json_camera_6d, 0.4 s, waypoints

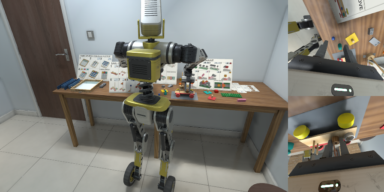R 386 -50 1434, -7 99 -8, 98 6 -20, 23. L 120 -141 1434, 3 90 43, 67 -34 66, 51. Base. Camera 643, -3 -90 -44
{"right": {"position": [0.386, -0.050, 1.434], "rotation": [0.198, 0.090, 0.976, 0.977, 0.057, -0.204], "gripper": 0.023}, "left": {"position": [0.120, -0.141, 1.434], "rotation": [-0.745, -0.273, 0.609, 0.667, -0.340, 0.663], "gripper": 0.051}, "base": [0.000, 0.000, 0.000]}

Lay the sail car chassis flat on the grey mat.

{"right": {"position": [0.385, -0.050, 1.434], "rotation": [0.197, 0.090, 0.976, 0.977, 0.059, -0.203], "gripper": 0.033}, "left": {"position": [0.120, -0.141, 1.434], "rotation": [-0.745, -0.273, 0.608, 0.667, -0.340, 0.664], "gripper": 0.051}, "base": [0.000, 0.000, 0.000]}
